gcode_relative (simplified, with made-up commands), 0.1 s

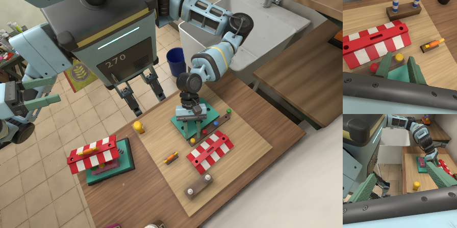R 267 -258 351, -5 92 -38, 96 14 22, 110. L 538 46 75, 58 -35 -74, -52 -85 0, 35. Base. Camera 710 -67 682, -44 14 -89, 53 84 -13

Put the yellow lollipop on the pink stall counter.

T2 G91 G1 X3.4 Y-1.2 Z-6.1 A0.0 B0.1 C-0.1 S29.9
